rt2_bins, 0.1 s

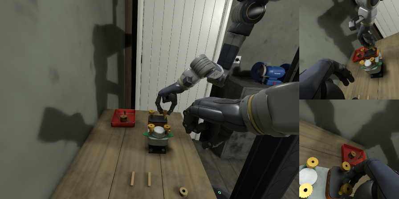R 426 -44 137, 1 1 -100, 89 -45 0, 17, tips 15 31 124, 24 62 125, 6 63 125, -10 43 56, -22 42 51. L 396 245 227, 15 -27 -95, -47 82 -31, 32, tips 15 -23 124, 24 -70 126, 7 -70 125, -10 -40 66, -21 -39 60. Base. Camera 534 518 430, -6 -92 -39, -100 4 6

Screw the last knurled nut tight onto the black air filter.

0 128 128 129 128 127 125 245 128 122 130 129 130 129 128 131 130 128 128 128 128 128 128 128 128 128 128 128 128 170 128 128 128 128 128 128 128 128 128 128 128 128 128 128 128 128 128 128
